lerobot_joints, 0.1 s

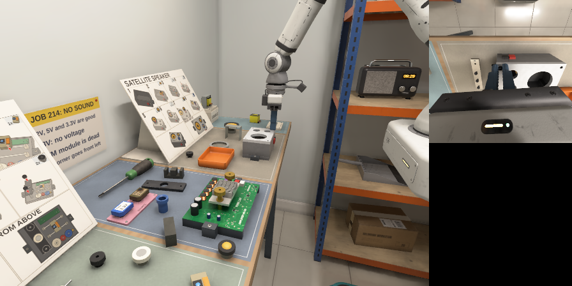R joints 21 36 116 1 28 152, 503 -168 81, 0 1 -100, -9 100 1, 8. Torso joints 592. Base. Camera 397 748 357, 32 -88 -35, -94 -34 -1
{"j1.pos": 21.1, "j2.pos": 36.1, "j3.pos": 115.7, "j4.pos": 1.2, "j5.pos": 28.4, "j6.pos": 152.3, "grip.pos": 7, "t1.pos": 591.8, "forward.pos": 0.0, "left.pos": 0.0, "turn_left.pos": 0.0}

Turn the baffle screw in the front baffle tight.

{"j1.pos": 21.0, "j2.pos": 36.1, "j3.pos": 115.8, "j4.pos": 0.2, "j5.pos": 28.1, "j6.pos": 162.4, "grip.pos": 21, "t1.pos": 591.8, "forward.pos": 0.2, "left.pos": 0.0, "turn_left.pos": 0.0}
